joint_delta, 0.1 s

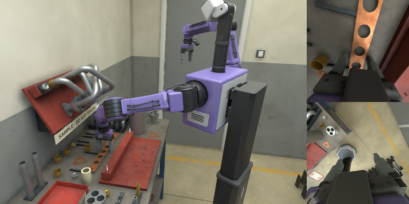R joints 169 2 -19 90 30 -94 8, 468 -379 1267, 0 0 -100, 0 -100 0, 94. L joints 80 49 69 77 -71 -71 -9, 543 329 817, 0 0 -100, -85 -52 0, 62. Torso joints 821. Base. Camera -348 932 1523, 61 -71 -36, -75 -66 2

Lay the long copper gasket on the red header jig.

L500499500499500500499460 B500500500
